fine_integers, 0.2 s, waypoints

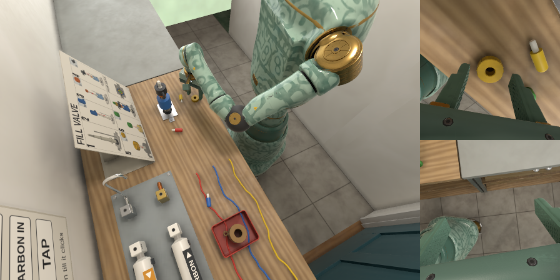R 305 -379 294, 42 10 -90, 30 -95 4, 110. L 426 -15 36, 1 -1 -100, 75 -66 1, 52. Base. Camera 497 585 725, -11 -46 -88, -97 22 1
30521,-37859,29356,-29955,-4695,-6918,11000,42642,-1549,3555,28583,12862,61,5172,0,0,0

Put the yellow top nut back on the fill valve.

30505,-37840,29362,-29956,-4697,-6924,11000,42630,-1616,2298,27751,14574,40,5172,6,2,1
